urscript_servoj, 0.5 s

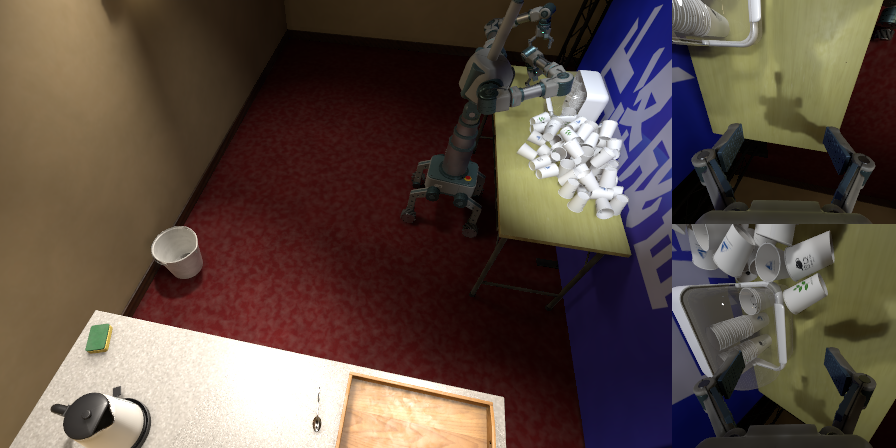R joints 110 -17 -88 106 70 -100 25, 335 199 222, 57 6 -82, -81 -8 -58, 96. L joints -44 79 86 124 98 -115 120, 300 495 286, 17 4 -98, -98 -11 -17, 96. Torso joints 272. Base. Camera -150 -2033 1534, -19 57 -80, 95 31 -1
servoj([1.9168, -0.3006, -1.5310, 1.8432, 1.2258, -1.7488, 0.4437]) # right
rq_move(0) # right
servoj([-0.7673, 1.3720, 1.5068, 2.1616, 1.7066, -2.0132, 2.0994]) # left
rq_move(0) # left
set_torso([0.272])
set_base([0.000, 0.000, 0.0000])

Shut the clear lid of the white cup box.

halt
